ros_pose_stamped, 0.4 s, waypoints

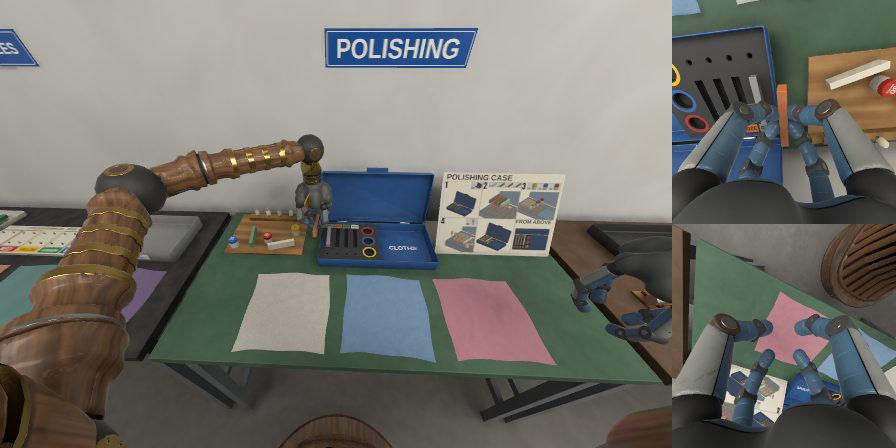R 359 -530 1079, 0 0 -100, 34 94 0, 50, tips 0 -35 179, 34 0 179, 0 34 179, -34 0 179. L 742 101 956, 0 0 -100, -63 78 0, 15, tips 0 17 178, 17 -3 177, 2 -17 177, -16 3 177. Base. Camera 119 1 1504, 75 3 -66, 4 -100 0
right_pose: {position: {x: 0.3591, y: -0.5301, z: 1.0794}, orientation: {x: -0.174, y: -0.985, z: 0.001, w: 0.000}}
right_gripper: {position: 0.0496}
right_thumb: {thumb_x: 0.0000, thumb_y: -0.0351, thumb_z: 0.1791}
right_index: {index_x: 0.0341, index_y: 0.0000, index_z: 0.1789}
right_middle: {middle_x: 0.0000, middle_y: 0.0341, middle_z: 0.1789}
right_ring: {ring_x: -0.0341, ring_y: 0.0000, ring_z: 0.1789}
left_pose: {position: {x: 0.7424, y: 0.1009, z: 0.9556}, orientation: {x: 0.335, y: -0.942, z: 0.000, w: 0.002}}
left_gripper: {position: 0.0147}
left_thumb: {thumb_x: 0.0000, thumb_y: 0.0173, thumb_z: 0.1776}
left_index: {index_x: 0.0169, index_y: -0.0033, index_z: 0.1772}
left_middle: {middle_x: 0.0020, middle_y: -0.0170, middle_z: 0.1772}
left_ring: {ring_x: -0.0161, ring_y: 0.0027, ring_z: 0.1765}
base: {forward: 0.0000, left: 0.0000, turn_left: 0.000}

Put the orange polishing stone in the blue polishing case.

right_pose: {position: {x: 0.3590, y: -0.5298, z: 1.0791}, orientation: {x: -0.174, y: -0.985, z: 0.000, w: 0.000}}
right_gripper: {position: 0.0498}
right_index: {index_x: 0.0345, index_y: 0.0000, index_z: 0.1791}
right_middle: {middle_x: 0.0000, middle_y: 0.0345, middle_z: 0.1790}
right_ring: {ring_x: -0.0345, ring_y: 0.0000, ring_z: 0.1790}
left_pose: {position: {x: 0.7338, y: 0.0311, z: 0.9462}, orientation: {x: 0.349, y: -0.937, z: 0.001, w: 0.004}}
left_gripper: {position: 0.0000}
left_thumb: {thumb_x: 0.0010, thumb_y: 0.0061, thumb_z: 0.1714}
left_index: {index_x: 0.0009, index_y: 0.0089, index_z: 0.1672}
left_middle: {middle_x: -0.0080, middle_y: -0.0031, middle_z: 0.1691}
left_ring: {ring_x: -0.0032, ring_y: -0.0086, ring_z: 0.1687}
base: {forward: -0.0001, left: 0.0000, turn_left: 0.000}
